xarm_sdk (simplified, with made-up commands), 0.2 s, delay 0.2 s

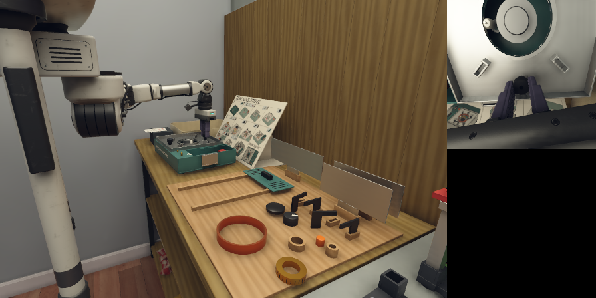R 737 299 945, -1 0 -100, -6 100 0, 23. Base. Camera 139 -685 1217, 56 78 -29, 81 -58 1
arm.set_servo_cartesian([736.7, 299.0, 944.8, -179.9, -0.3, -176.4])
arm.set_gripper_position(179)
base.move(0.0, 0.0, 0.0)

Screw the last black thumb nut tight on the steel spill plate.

arm.set_gripper_position(295)
base.move(-0.2, 0.2, 0.0)
